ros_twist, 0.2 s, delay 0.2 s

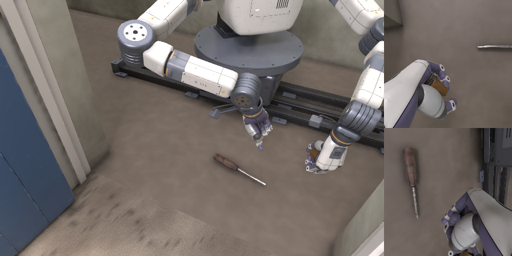R 476 -161 138, 57 26 -78, -81 34 -48, 0, tips 21 44 80, 17 48 124, 6 43 74, -10 40 66, -22 39 60. L 531 -17 110, -69 9 -71, -67 30 68, 11, tips 14 -29 123, 22 -52 99, 3 -58 116, -12 -51 94, -20 -32 80. Base. Camera 977 -542 746, -71 22 -67, 29 96 1

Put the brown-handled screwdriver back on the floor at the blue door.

right_twist: {linear: {x: -0.055, y: -0.055, z: -0.037}, angular: {x: -0.05, y: 0.50, z: -0.46}}
right_gripper: {position: 0.000}
right_thumb: {thumb_x: 0.000, thumb_y: 0.000, thumb_z: 0.000}
right_index: {index_x: 0.000, index_y: 0.000, index_z: 0.000}
right_middle: {middle_x: 0.000, middle_y: 0.000, middle_z: 0.000}
right_ring: {ring_x: 0.000, ring_y: 0.000, ring_z: 0.000}
right_little: {little_x: 0.000, little_y: 0.000, little_z: 0.000}
left_twist: {linear: {x: 0.000, y: 0.000, z: 0.000}, angular: {x: 0.00, y: 0.00, z: 0.00}}
left_gripper: {position: 0.000}
left_thumb: {thumb_x: 0.000, thumb_y: 0.000, thumb_z: 0.000}
left_index: {index_x: 0.000, index_y: 0.000, index_z: 0.000}
left_middle: {middle_x: 0.000, middle_y: 0.000, middle_z: 0.000}
left_ring: {ring_x: 0.000, ring_y: 0.000, ring_z: 0.000}
left_little: {little_x: 0.000, little_y: 0.000, little_z: 0.000}
cmd_vel: {linear: {x: 0.000, y: 0.000}, angular: {z: 0.00}}
